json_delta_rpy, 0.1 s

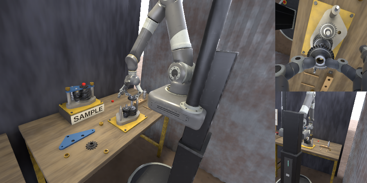R 393 3 195, -7 -1 -100, 96 27 -7, 20, tips 0 -24 158, 30 99 175, 0 19 160, -30 104 173. Base. Camera -159 665 589, 56 -74 -37, -77 -63 9

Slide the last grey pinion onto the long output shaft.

{"arm": {"position": {"x": 0.1, "y": -0.3, "z": -3.0}, "rotation": {"roll": -0.1, "pitch": 0.1, "yaw": 0.0}, "grip": 0.03}}
